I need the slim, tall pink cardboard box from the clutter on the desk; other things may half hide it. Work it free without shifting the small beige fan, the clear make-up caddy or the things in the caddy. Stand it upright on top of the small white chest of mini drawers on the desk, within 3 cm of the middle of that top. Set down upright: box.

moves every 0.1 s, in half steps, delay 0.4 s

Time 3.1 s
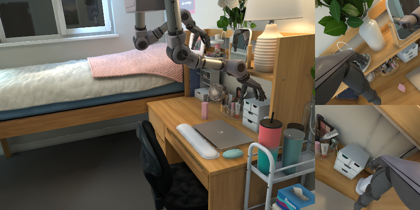C520 R617612555500600500595500531096t515488623i526605624m505606625r484606622l460602603e520537529 L565547638500600500405500469096t515512623i526395624m505394625r484394622l460398603e470533647

hold
R497498484504502499500 L494512502498498499500t500497501i500503501m500504500r500504500l501503501
R496494459508504498500 L487530504493496496500t500493501i499507501m500507500r501507500l501505503
R481490437513504496500 L473556506485494492500t500490501i499510501m500510500r501510500l501507503
R464484427517502495500 L464580511479488487500t500489500i499510500m500511500r501510500l501506503
R440480432517498493500 L451596519471482481500t500496501i500501500m500501500r501506500
R426478447513496494500 L448600528468476476500t500483501i499508501m500505500r500505500l501505502
R423474460507496496500 L444596538467472472500t500498500i500502500m500503500r500502500l500502501
R431472466503496495500 L446586541469468472500m500505500r500502500l500502501
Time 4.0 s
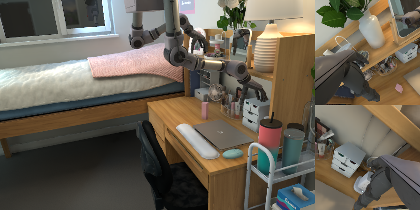C520 R615610546502600507596496529096t515488623i526605624m505606625r484606622l460602603e517539523 L562555639504600493406501466085t515503624i525404626m505403625r485403622l462404606e462530650

R443468465498498494500 L444576544468466470500t500502499m500501500
R450468465496500495500 L443566546470466469500t500485499i500506500m500505499
R456468465494502495500 L441558547474466468500t500501500i500500499m500501500
R461468466494502495500 L439550546476464470500i500500499
R464466465493502496500 L436546544478464469500i500498500
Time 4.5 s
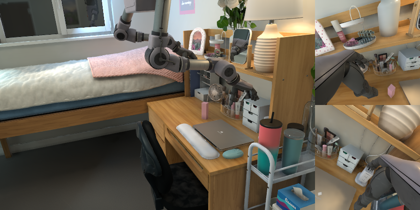C520 R597603534507599514594488531096t515488623i526605624m505606625r484606622l460602603e496538508 L549579647529591470418508443072t515496625i525409626m505409625r485409622l463409608e438516657

R464466465493504496500 L433542547478462469500m500499500
R467468468493504496500 L432536545480462468500
R467468468493504496500 L428532545482460468500
R469468467491506497500 L427528541484460467500
R469466467491506497500 L424526539485460465500
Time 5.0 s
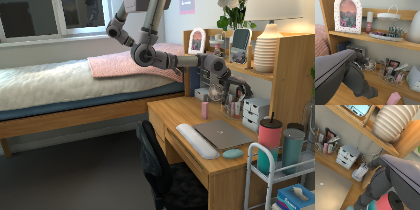C520 R586594525512599509594486531096t515488623i526605624m505606625r484606622l460602603e481534502 L534591659562570465442511419071t515496625i524410625m505410625r485409622l463409609e428511653

R468464470491506497500 L422524538485460465500
R467464468491506497500 L421522534488462466500
R468464470491506497500 L422520534490462467500
R471466473491506497500 L426518531491462469500
R475472478491506498500 L439512525492468473500
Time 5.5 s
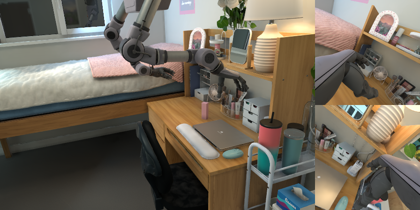C520 R578585516516599501595485527096t515488623i526605624m505606625r484606622l460602603e470528498 L516598670589543483477509403072t515497625i524410626m505410625r485409622l463409609e426515643

R478476482493506498500 L448510520495474476500
R483480484496506499500 L458506515499480482500
R488486489496504499500 L471506509498484488500
R494492495 L483502505500490492500
R496496499
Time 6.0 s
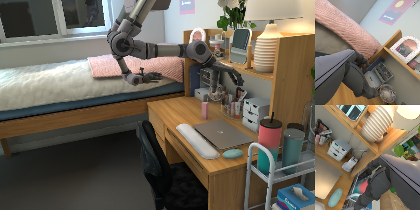C520 R571577509518598492596484523096t515488623i526605624m505606625r484606622l460602603e461521498 L497601679598517509509502400072t515497625i524410626m505410625r485409622l463409609e431522635

hold
hold
hold
B499500497
B497500489
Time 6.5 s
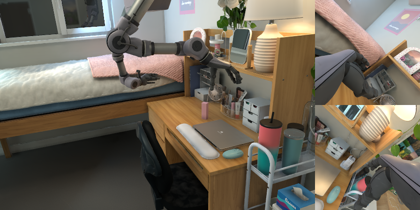C520 R568574507519598489596484521096t515488623i526605624m505606625r484606622l460602603e457518499 L491602681598509518518500402072t515497625i524410626m505410625r485409622l463409609e435526632

B494501478
B491501467
L499500503 B488502457
B485502447
B483502438
B481503431
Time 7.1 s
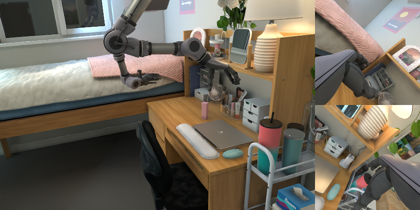C520 R565574503518598489597484517096t515488623i526605624m505606625r484606622l460602603e454518499 L495602680599509514514500401072t515497625i524410626m505410625r485409622l463409609e436526634

B480503426
B479504422
B478504419
B477504415
B477504416
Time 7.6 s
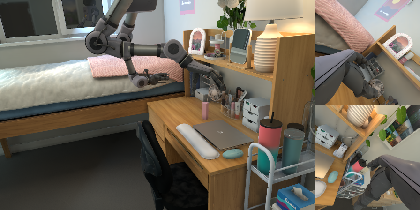C520 R543574487515598485599484496096t515488623i526605624m505606625r484606622l460602603e435518506 L512602675599509493493500400072t515497625i524410626m505410625r485409622l463409609e445526641

B478503420
B479503423
B480503428
B482503435
B484503442
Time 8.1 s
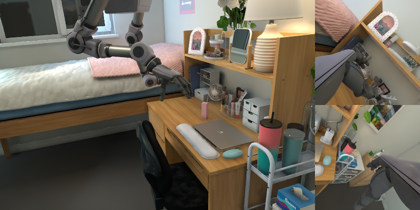C520 R508574473511598482593484468096t515488623i526605624m505606625r484606622l460602603e411518522 L534602662593509464464500407072t515497625i524410626m505410625r485409622l463409609e459526649

B487502451
B489501460
B492501472
B495501484
hold
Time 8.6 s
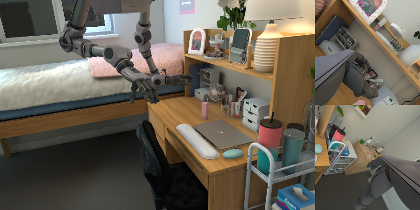C520 R478574469506598480583484447096t515488623i526605624m505606625r484606622l460602603e395518541 L548602647582509443443500418072t515497625i524410626m505410625r485409622l463409609e473526653

hold
hold
hold
hold
R500502500 L500502500
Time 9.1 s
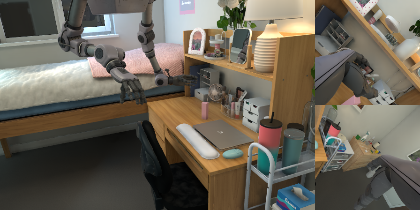C520 R469574470504598479579484441096t515488623i526605624m505606625r484606622l460602603e390518549 L552602642577509437437500422072t515497625i524410626m505410625r485409622l463409609e478526653

R500508500e500508500 L500508500e500508500
R500520500e500520500 L500520500e500520500
R500532500e500534500 L500532500e497532501
R500542500e500540500 L500542500e500542500
R500552500e499546497 L500552500e505550493
R500552500e499546497 L500554500e508552491
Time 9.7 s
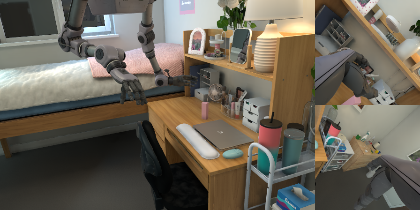C520 R469575470504598479579484441096t515488623i526605624m505606625r484606622l460602603e390519549 L552603642577509437437500422072t515497625i524410626m505410625r485409622l463409609e478526653

R500552500e499546497 L501552498e508550492
R500542500e500542500 L500542500e500542500
R500542500e500542500 L500542500e499542502
R500542500e500542500 L499542502e499542502
R500542500e500542500 L500542500e499542502
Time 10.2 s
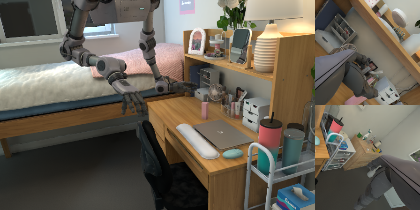C520 R469587470504598479579484441096t515488623i526605624m505606625r484606622l460602603e390529549 L551615642577509437437500422072t515497625i524410626m505410625r485409622l463409609e479538651

R500540500e500542500 L500542500e499542502
R500542500e500544500 L500542500e499542502
R500542500e500544500 L500542500e499542502
R500542500e500542500 L500542500e500542500
R500542500e500542500 L500544500e501542498
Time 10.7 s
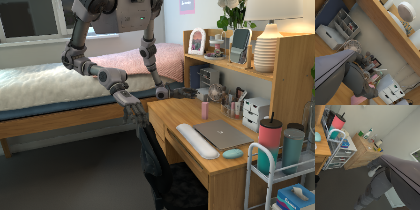C520 R469597470504598479579484441096t515488623i526605624m505606625r484606622l460602603e390540549 L551625642577509437437500422072t515497625i524410626m505410625r485409622l463409609e480549651

R500542500e500542500 L500542500e499542502
R500542500e500544500 L500542500e499542502
R500540500e500544500 L500540500e496540505
R500532500e501542503 L500530500e488534512
R500518500e501528503 L500518500e491520511
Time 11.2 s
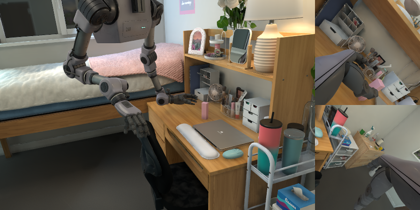C520 R469609470504598479579484441096t515488623i526605624m505606625r484606622l460602603e390551549 L551638642577509437437500422072t515497625i524410626m505410625r485409622l463409609e480560651

hold
R500500500
hold
hold
hold
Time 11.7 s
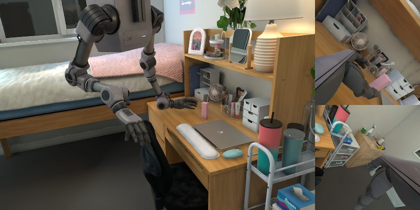C520 R469617470504598479579484441096t515488623i526605624m505606625r484606622l460602603e390562549 L551645642577509437437500422072t515497625i524410626m505410625r485409622l463409609e478569653

L516506489t500499500i500502500m500503500r500503500l501502501
L532514477t500497500i500504500m500505500r500505500l501504501
L548518465m500505500r500505500l501504501
L553518458t500497500i500504500m500505500r500505500l501505500
L553512460t500497500i500504500m500505500r500505500l501504500
L547506464t500497500i500504500m500505500r500505500l501504500
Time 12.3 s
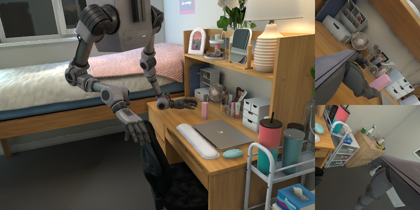C520 R469617470504598479579484441096t515488623i526605624m505606625r484606622l460602603e390562549 L552646641577509437437500422071t515497625i524411626m505410625r485410622l463410609e479569652

L537504470t500497500i500504500m500505500r500505500l501504500
L530502476t500497500i500505500m500505500r500505500l501504500
L521502483t500497500i500505500m500505500r500505500l501504500
L514500489t500496500i500505500m500505500r500505500l501504500
L507500494t500496500i499505500m500505500r500505500l501504500
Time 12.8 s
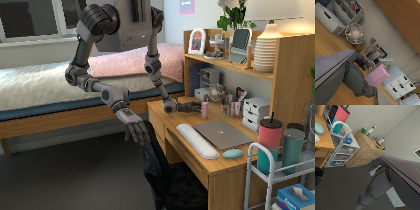C520 R469617470504598479579484441096t515488623i526605624m505606625r484606622l460602603e391562549 L565649632577509437437500422059t515492625i524417626m505419625r486418622l465418610e487574646

Lt500496500i499506500m500505500r500505500l501504500
Lt500495500i499506500m500505500r500505500l501504500
Lt500495500i499506500m500505500r500505500l501504500
Lt500494500i499506500m500505500r500505500l501504500
Lt500494500i499506500m500505500r500505500l501504500
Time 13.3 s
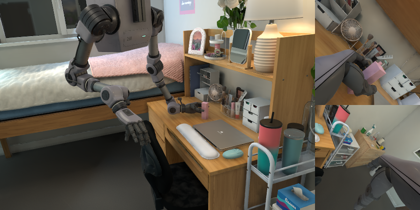C520 R469617470504598479579484441096t515488623i526605624m505606625r484606622l460602603e390562549 L570649627577509437437500422047t515487625i523424626m505427625r487426622l466424610e489575644

Lt500494500i499506500m500505500r500505500l501505500
Lt500494500i499506500m500505500r500505500l501505500
Lt500497499i500502499m500501499r501506500l501506500
Lt500493498i500503498l502507500
L500494500t500487497i500504498m500501499r500502499
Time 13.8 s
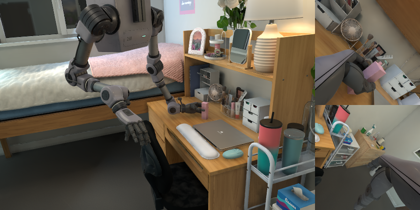C520 R469617470504598479579484441096t515488623i526605624m505606625r484606622l460602603e390562549 L570649627577509437437500422030t515479625i522434626m505434625r488434622l467431610e489575644

L500488500t501485497i500506498m500503499r500503499
L500474500
L502460501r500502499
L500456500t500487497
L498462499
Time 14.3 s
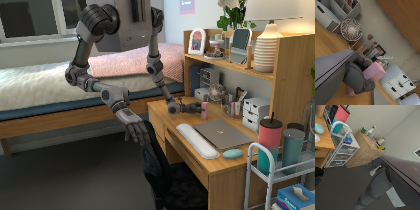C520 R469617470504598479579484441096t515488623i526605624m505606625r484606622l460602603e390562549 L570649628577509437437500422027t515478624i522437625m505436625r488438622l469439610e489575644

L498478499
hold
hold
hold
L511486485500496500500
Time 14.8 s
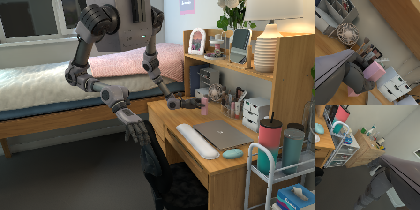C520 R469617470504598479579484441096t515488623i526605624m505606625r484606622l460602603e390562549 L570640627577509437437500422025t516477624i522437625m505437625r488438622l469440610e482571651

L521472468502494501500
L531456450502492501500
L536448444502490501500
L542442433503488499500
L547436427503486499500
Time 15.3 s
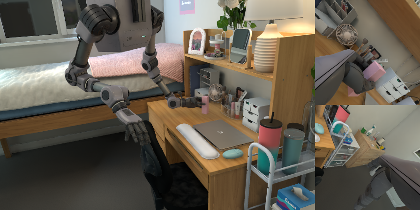C520 R469617470504598479579484441096t515488623i526605624m505606625r484606622l460602603e390562549 L571638627578509438438500422025t516477624i522437625m505437625r488438622l469440610e481570652

L550436426503486499500
L551436429503486499500
L561440431503488499500
L568446436503488499500
L577452444504488500500
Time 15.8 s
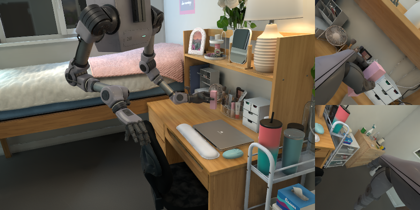C520 R469617470504598479579484441096t515488623i526605624m505606625r484606622l460602603e391562549 L582623610584511447447502415025t516477624i522437625m505437625r488438622l469440610e477572648

L584458449503490499500
L592466460502494501500t499488498i500506499l499501499
L600472466
L603482475l499501500
L603490484t499487497r500501500l499500500
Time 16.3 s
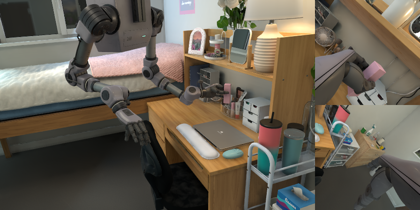C520 R469617470504598479579484441096t515488623i526605624m505606625r484606622l460602603e391562549 L598610595589512457456504410025t516477624i522437625m505437625r488438622l469440610e483579632

L598498491500500500500l499500500
L591502496l499501500
L580506498r500502499l499501500
L564508498r500503499l499502500
L544510500t500488497l499502499
